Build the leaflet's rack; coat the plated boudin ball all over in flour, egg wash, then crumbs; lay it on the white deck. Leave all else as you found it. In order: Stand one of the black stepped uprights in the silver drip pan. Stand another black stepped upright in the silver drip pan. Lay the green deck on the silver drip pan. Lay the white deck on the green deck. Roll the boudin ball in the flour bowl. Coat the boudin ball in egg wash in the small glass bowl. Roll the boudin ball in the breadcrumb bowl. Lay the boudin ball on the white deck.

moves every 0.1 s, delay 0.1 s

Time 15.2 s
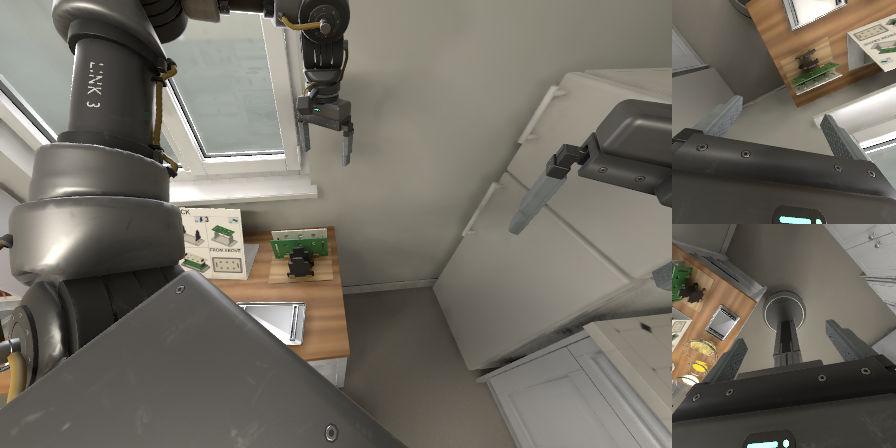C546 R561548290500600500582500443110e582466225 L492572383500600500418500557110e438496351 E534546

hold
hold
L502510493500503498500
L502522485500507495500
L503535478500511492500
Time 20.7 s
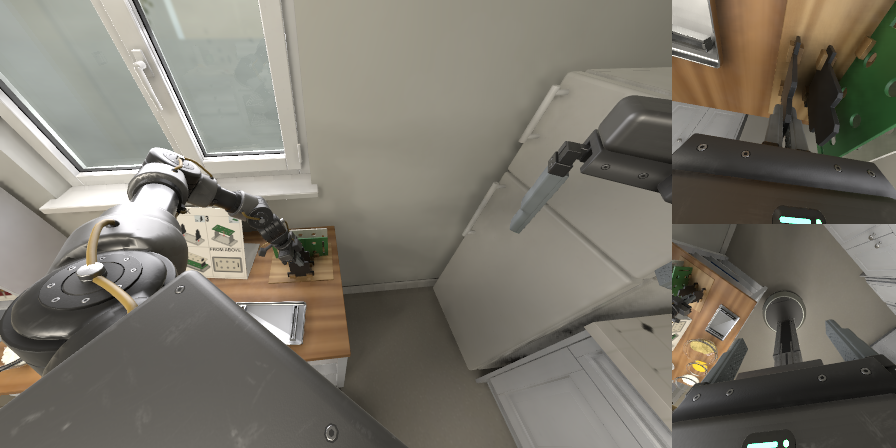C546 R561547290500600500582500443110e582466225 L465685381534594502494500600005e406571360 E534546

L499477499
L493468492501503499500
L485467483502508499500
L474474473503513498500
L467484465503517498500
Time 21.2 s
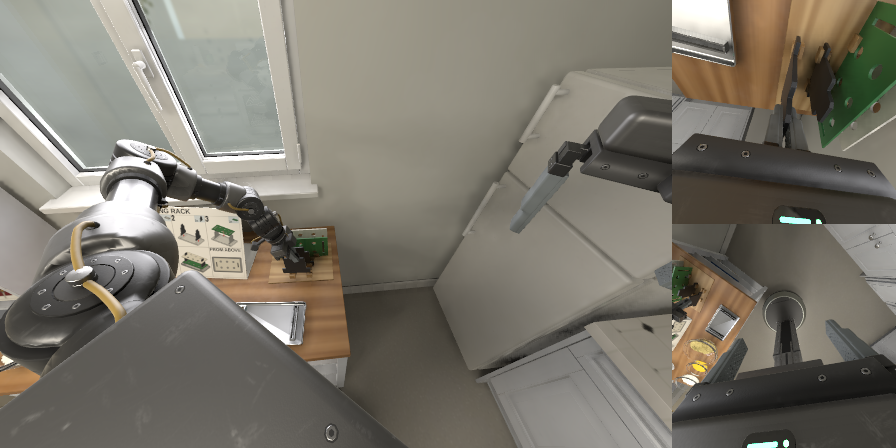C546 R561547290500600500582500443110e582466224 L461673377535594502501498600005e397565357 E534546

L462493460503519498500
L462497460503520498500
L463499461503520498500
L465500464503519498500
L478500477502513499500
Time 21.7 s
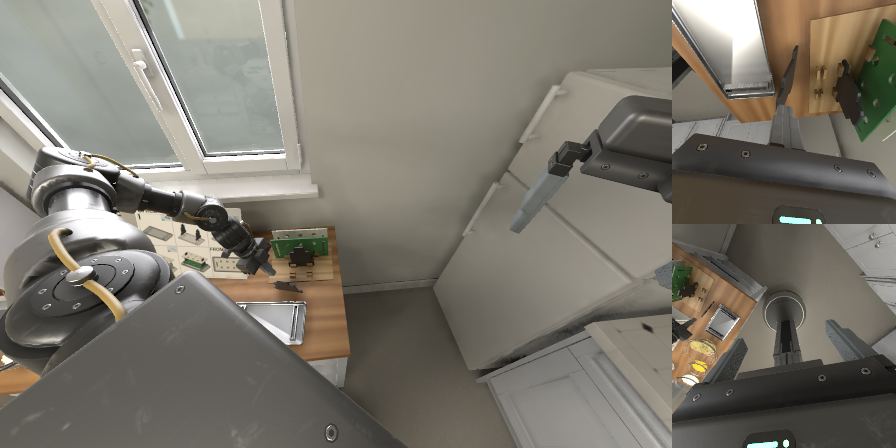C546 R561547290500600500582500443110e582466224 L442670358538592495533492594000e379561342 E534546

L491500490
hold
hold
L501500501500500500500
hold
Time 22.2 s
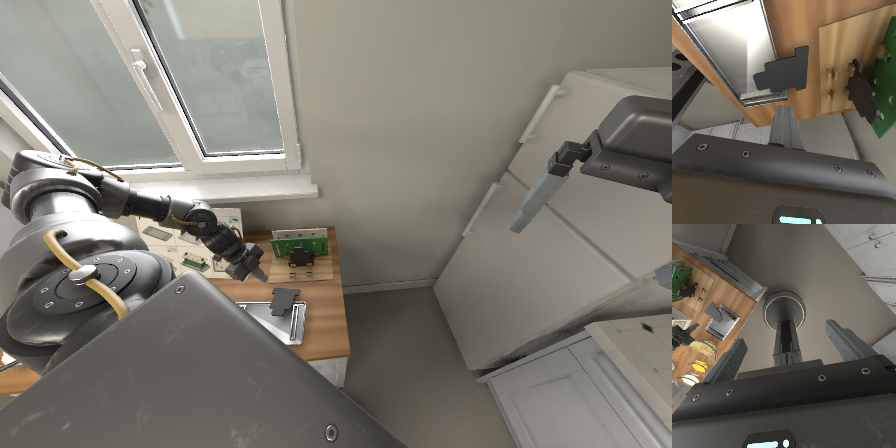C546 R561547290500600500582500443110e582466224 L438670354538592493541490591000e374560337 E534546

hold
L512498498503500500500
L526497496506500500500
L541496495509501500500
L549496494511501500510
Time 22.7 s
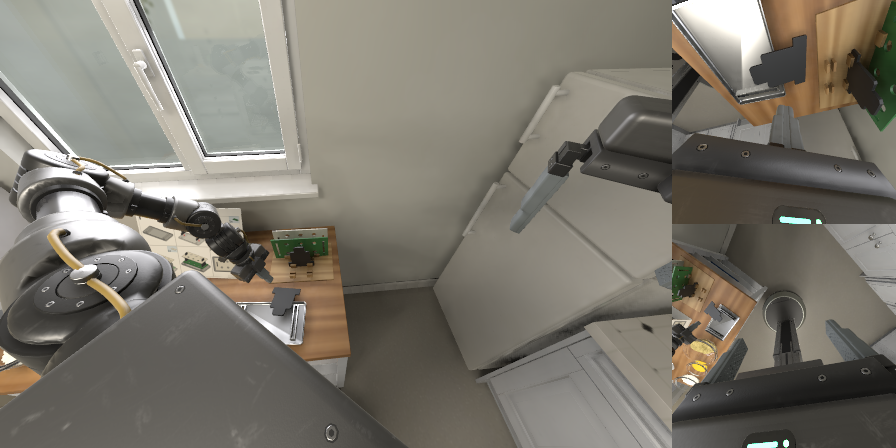C546 R561547290500600500582500443110e582466225 L447669353538593499541483590000e377561340 E534546

L554495493512501500507
L556494491512500500508
L554495486512497499500e541518530
L551496479511494498504e543521529
L545498471508490496500e543529522
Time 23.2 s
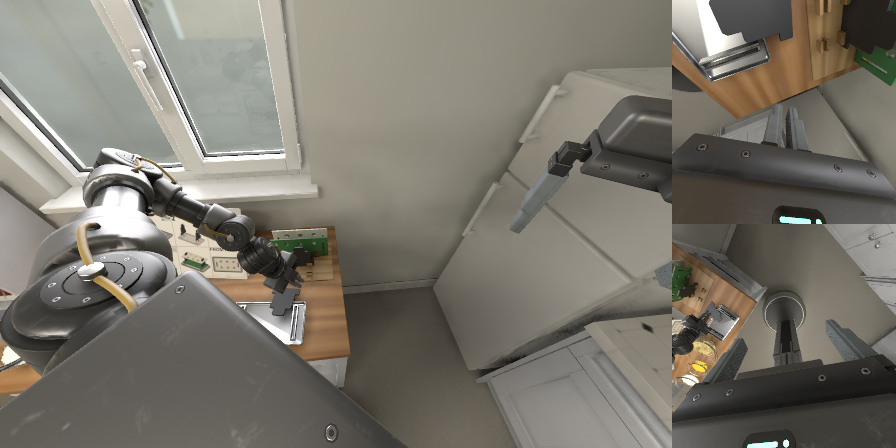C546 R561547290500600500582500443110e582466224 L474667347538590519538465586013e395569354 E534546

L537500465505487495503e537538512
L523502469503488495500e521536502
L509502480502491497500e505529493
L503503486501494497500e495526488
L502502488501494497500
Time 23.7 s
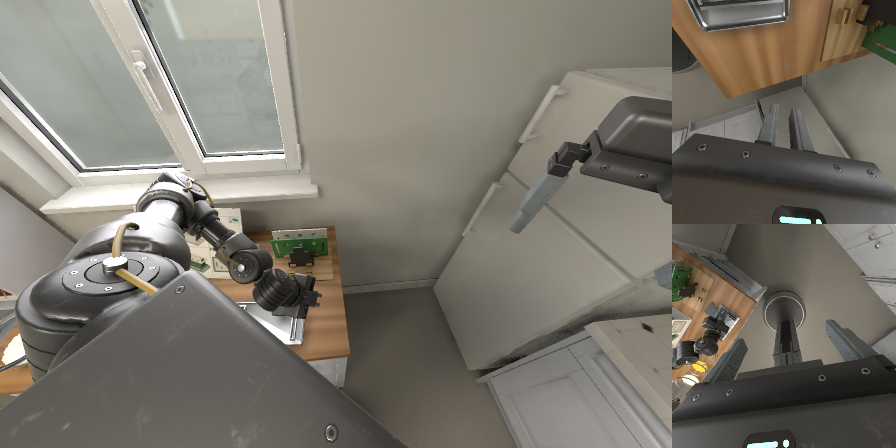C546 R561547290500600500582500443110e582466225 L484667335539587530522459589016e405583357 E534546

L506502487501495497500
L504502488501495498500
L500502493500496499500e481536464
L497501499e482518474
L499500503501499500500e486508483
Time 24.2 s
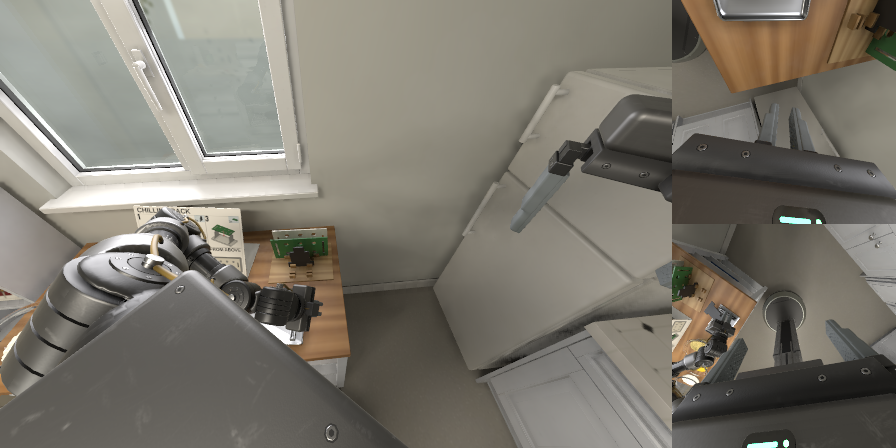C546 R561547290500600500582500443110e582466225 L485668329539586534513458590016e399600344 E534546

Le488506486
Le489506486
Le490506486
Le491507486
L500499499500500499503e492508486
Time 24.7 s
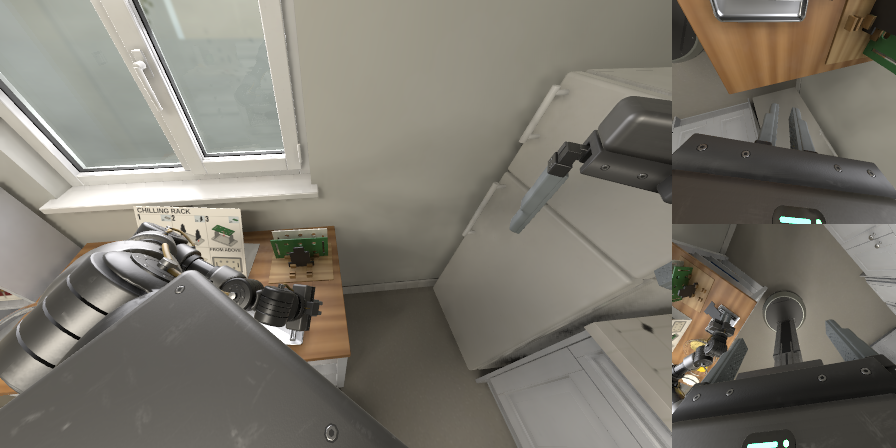C546 R561547290500600500582500443110e582466224 L485669329539585535513458590016e393604336 E534546

L508499495501501498500e492522471
L510501493501500497500e490539444
L497505496502497500500e485545419
L490506499503495501500e489543409
L491504499504496500500e501539407
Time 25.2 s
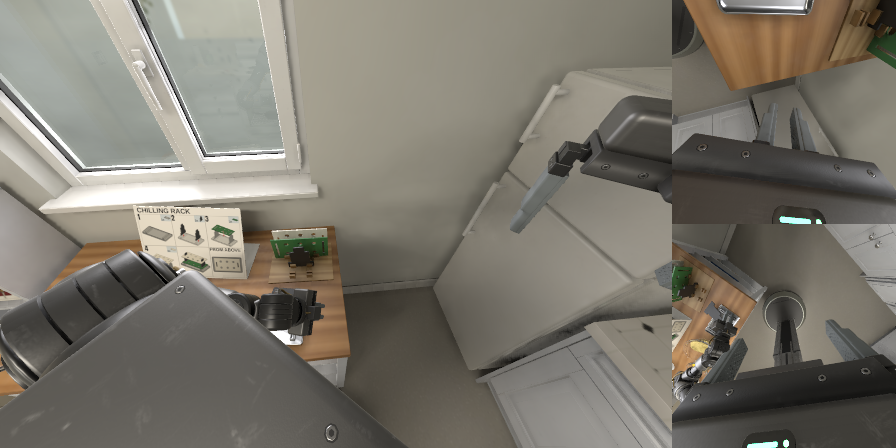C546 R561547290500600500582500443110e582466224 L486670327540584536510456589019e388616316 E534546

L490506499504495501500e510535405
L489507499504495501500
L491507499503495501500
L491507498504495501504
L482515499508494503500e521507429
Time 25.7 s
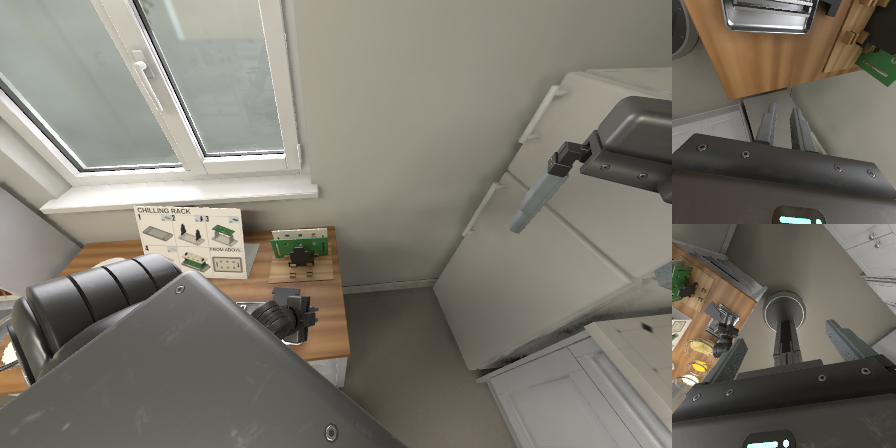C546 R561547290500600500582500443110e582466225 L482672326536583543504452588019e391630277 E534546

L469524501513492505500e513497434
L460528505517492507500
L457528508519493508500
L457528512519494508500
L458527513518495508500
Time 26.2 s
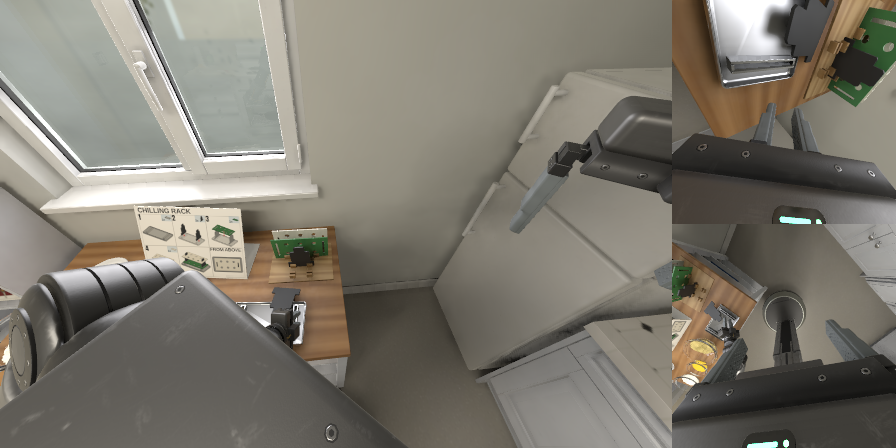C546 R561547290500600500582500443110e582466225 L465684328523572566501432574023e394629251 E534546

L461525512516495508500
L464522510515495507500
L472518507512496505500
L480512504509498504500
L490506503
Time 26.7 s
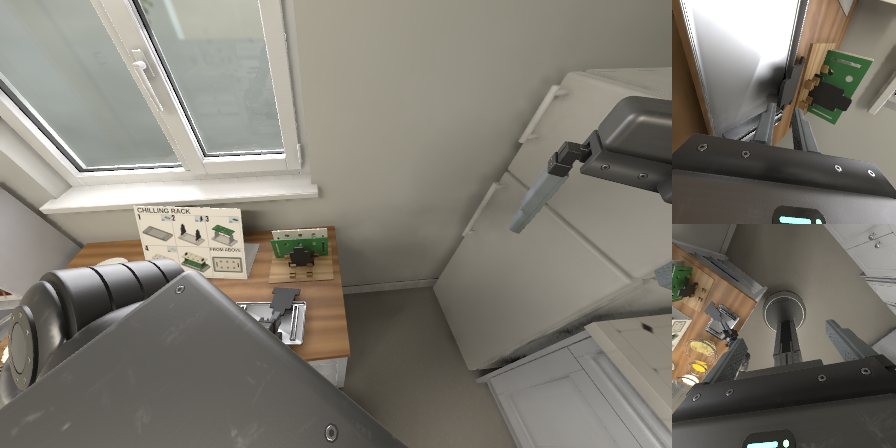C546 R561547290500600500582500443110e582466225 L447696333510554584505416554023e395627247 E534546

hold
hold
L500500500
hold
hold
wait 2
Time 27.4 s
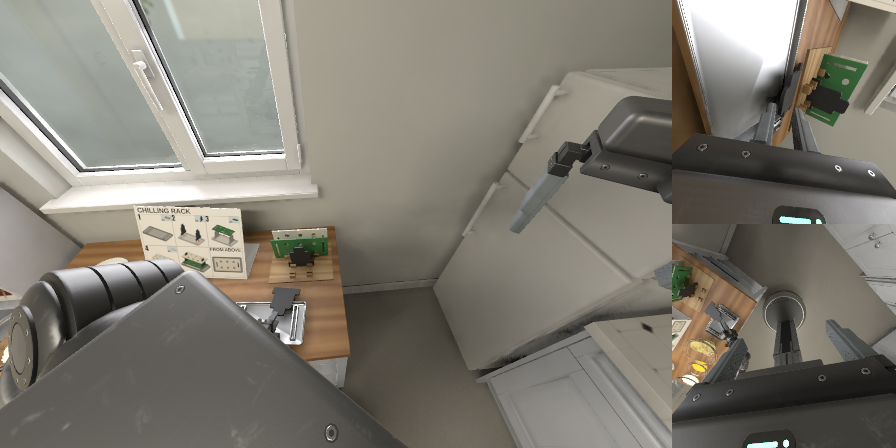C546 R561547290500600500582500443110e582466225 L446696334509553584505415553023e395627247 E534546

L499500500
hold
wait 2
L501505508500499500500
L501510516
L502512520
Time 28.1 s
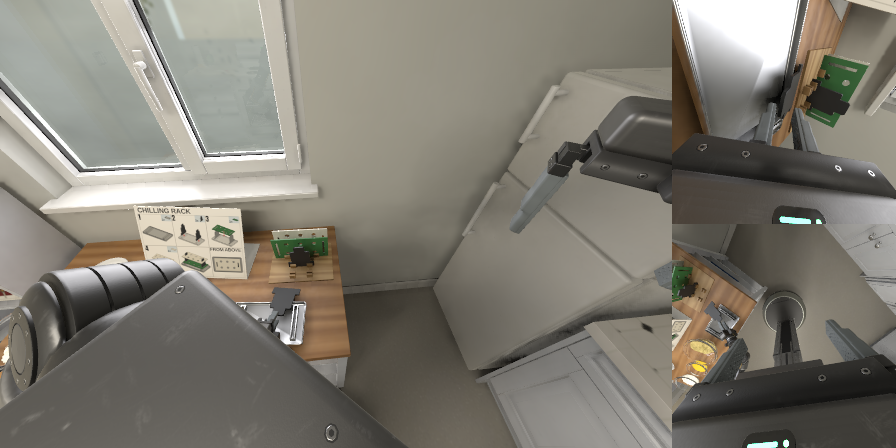C546 R561547290500600500582500443110e582466225 L446698337508553584505415553023e396629249 E534546

L502511518
L502510517
L501508515500500500497
L501502510
L501495506500500500495
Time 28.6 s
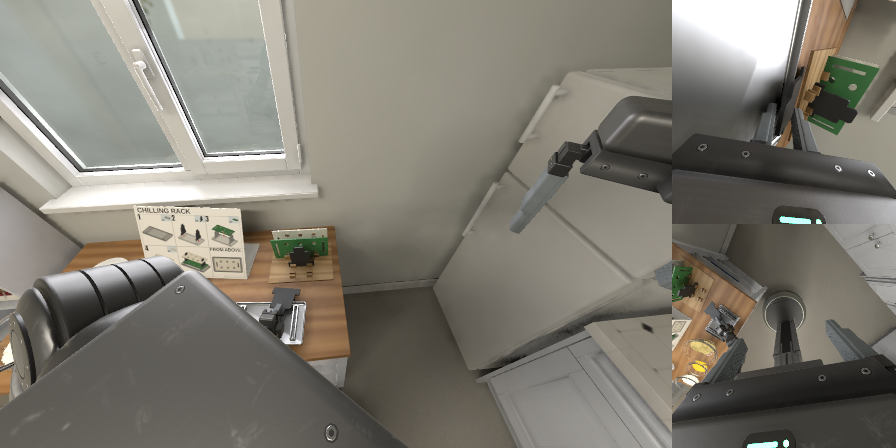C546 R561547290500600500582500443110e582466225 L447703344508553584505415553020e398632254 E534546

L501492503
L500491503500500500497
L500491504
L501491504500500500497
L501491503
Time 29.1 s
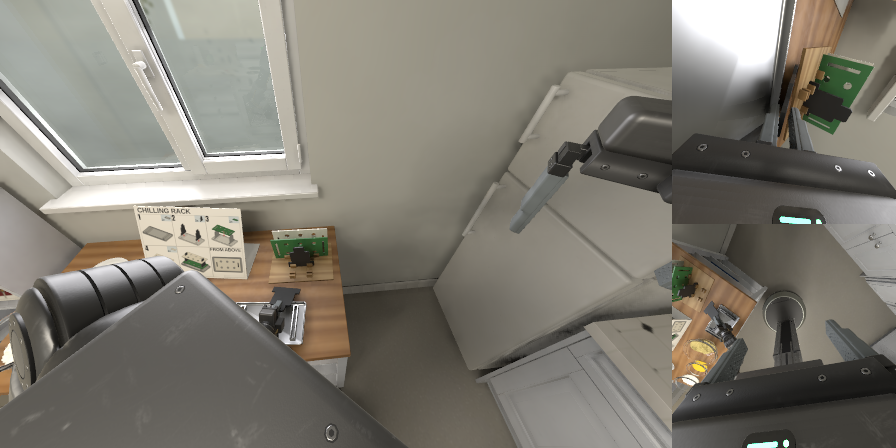C546 R561547290500600500582500443110e582466225 L447699346508553584505415553012e397632256 E534546

L501492503
L500495502
L500498501
hold
L500499500500500500488
hold
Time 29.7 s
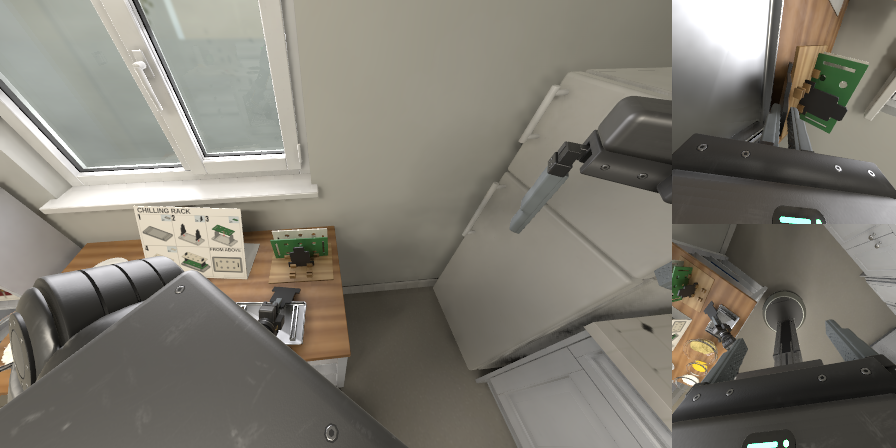C546 R561547290500600500582500443110e582466225 L447696347508553584505415553012e396631256 E534546

hold
hold
hold
hold
L500489500
L501477500500501500500
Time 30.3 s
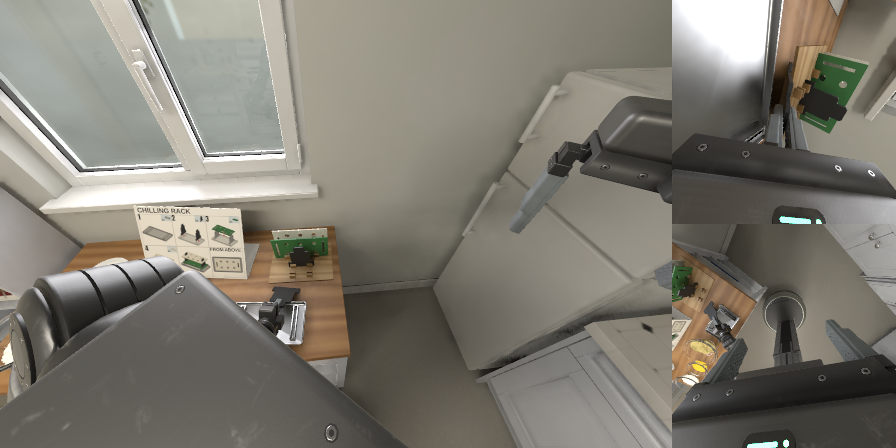C546 R561547290500600500582500443110e582466225 L447696347508553584505415553005e396631256 E534546

L501468501499504501500
L501464503498507502500e475485511
L502468506496511504500e467480523
L503477507494515505500e464475534
L503485508493517506500
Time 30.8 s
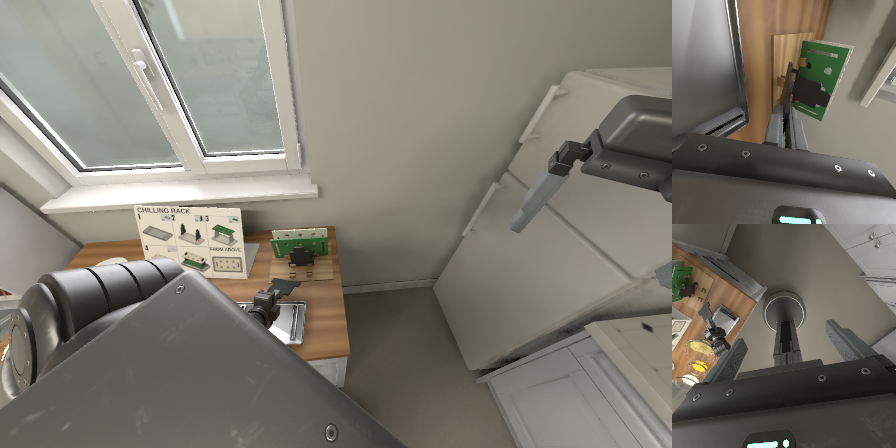C546 R561547290500600500582500443110e582466225 L448680349517559579517419556005e382622264 E534546

L502489507493518506500
L501491506493518506500
L501492504492517506500
L500492502492517507500
L498492501492517507500
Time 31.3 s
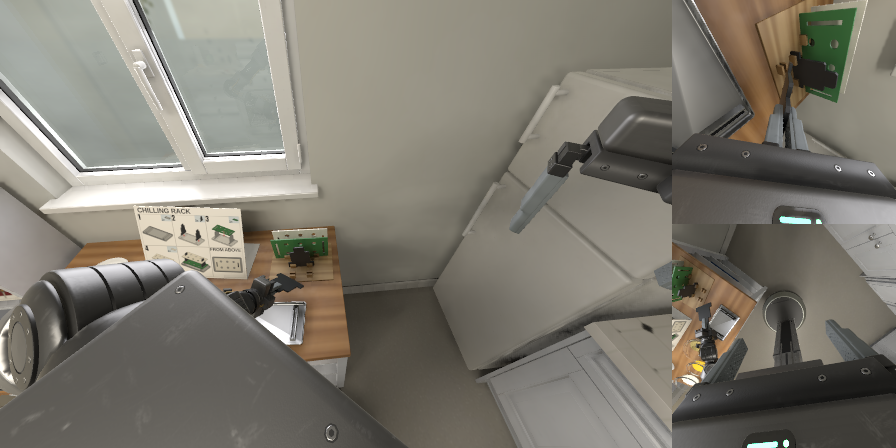C546 R561547290500600500582500443110e582466225 L449675351531569565540429557005e369608284 E534546

L497493500492516508500
L496493499492516508500
L495493498491516508500
L494494497491516508500
L493494496491515509500
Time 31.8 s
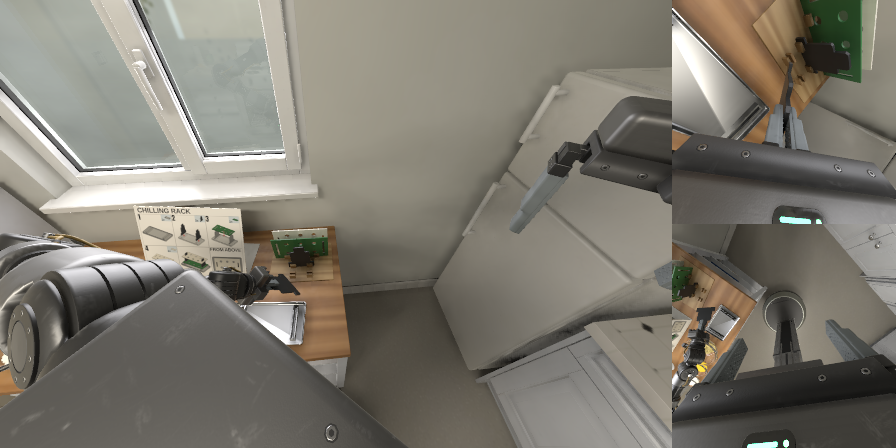C546 R561547290500600500582500443110e582466225 L447672351536582545565444551005e364584312 E534546

L492494494491515509500
L491494493491515510500
L489495493492515510500
L487496493492515510500
L484497491492515510500
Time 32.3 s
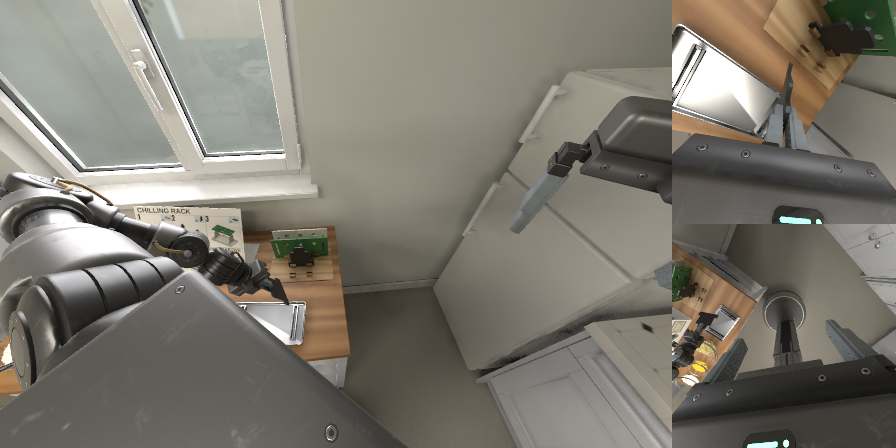C546 R561547290500600500582500443110e582466224 L442670348530593523585463538005e369566330 E534546

L480498489492515510500
L476500487493515510500
L470504484494515511500
L464508482495515512500
L459511479496514512500
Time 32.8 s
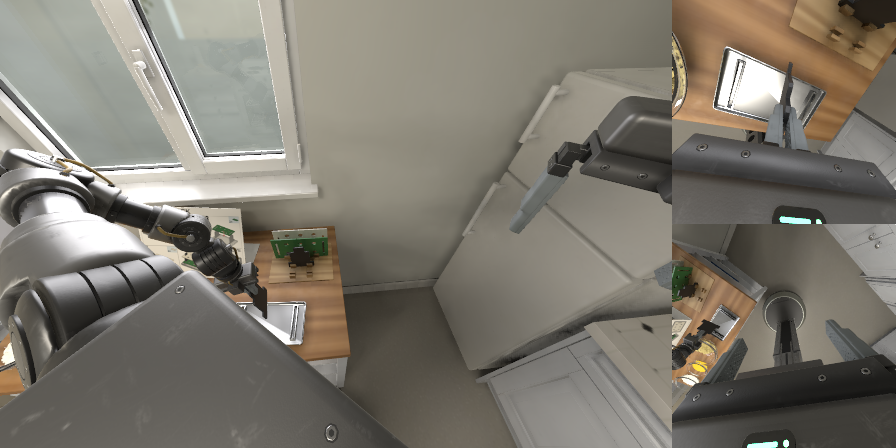C546 R561547290500600500582500443110e582466225 L430670342516599505597483518005e372559335 E534546

L457512478497513512500
L464510482498510509500
L474508487499507507500
L485504493
hold
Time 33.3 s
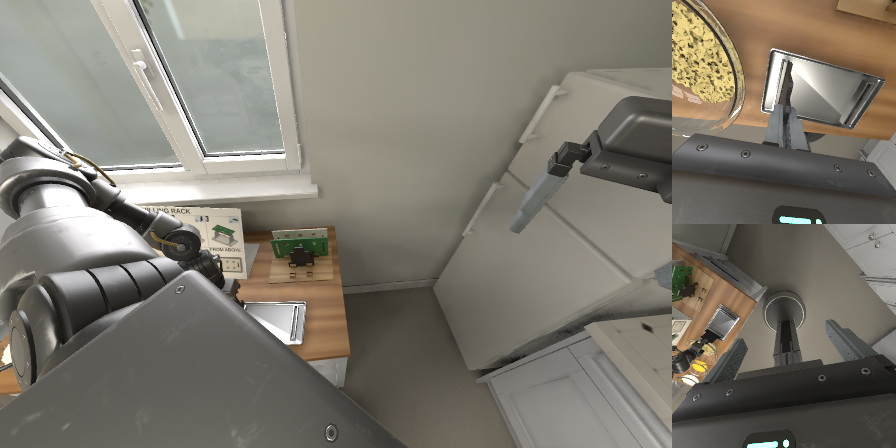C546 R561547290500600500582500443110e582466225 L413675334501600500600499500005e374555337 E534546

hold
hold
hold
L501505499
L500510498
L500512498
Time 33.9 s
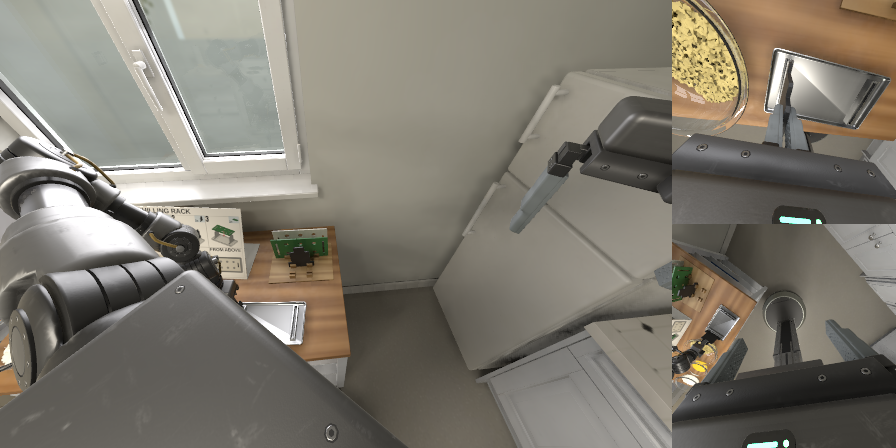C546 R561547290500600500582500443110e582466225 L412676333500600500600500500005e373556336 E534546

L500510499
L501510500
L501511500
L500511500
L500510500
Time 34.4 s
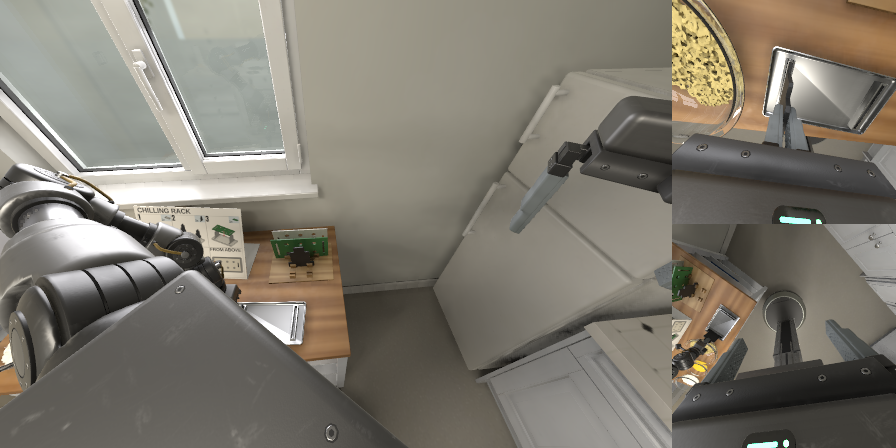C546 R561547290500600500582500443110e582466225 L412682333500600500600500500005e370565331 E534546

L500507500
hold
hold
hold
hold
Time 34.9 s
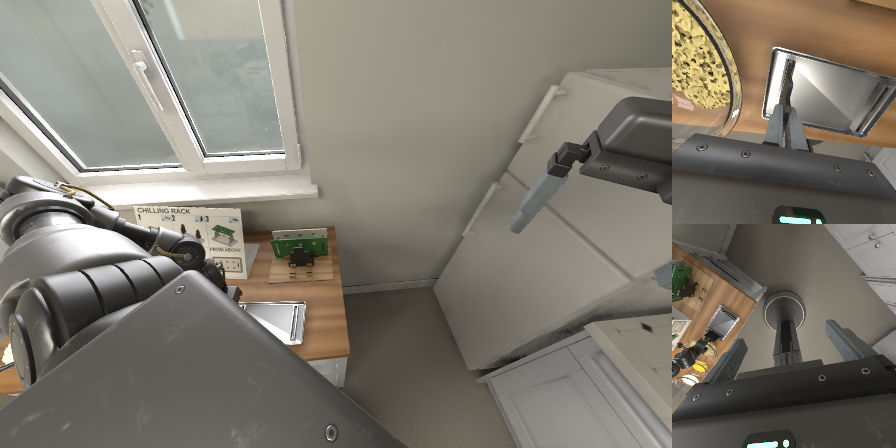C546 R561547290500600500582500443110e582466225 L412684333500600500600500500005e369568329 E534546

L500504499500500500520
hold
hold
L500500501
hold
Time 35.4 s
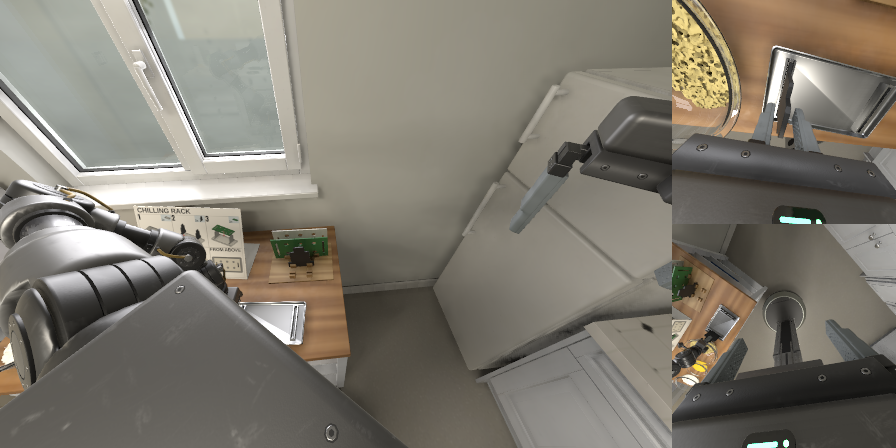C546 R561547290500600500582500443110e582466225 L412685333500600500600500500025e369569328 E534546

hold
hold
hold
hold
L500489500
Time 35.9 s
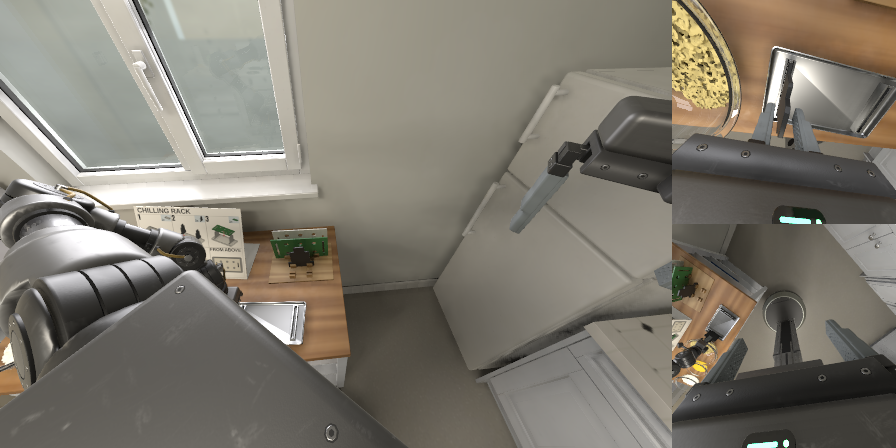C546 R561547290500600500582500443110e582466225 L412685333500600500600500500025e369569328 E534546

L500476501500499500500
L503467507498495500500
L506466515496490499500e521453529
L508472523494485498500e519463523
L508480527492482498500
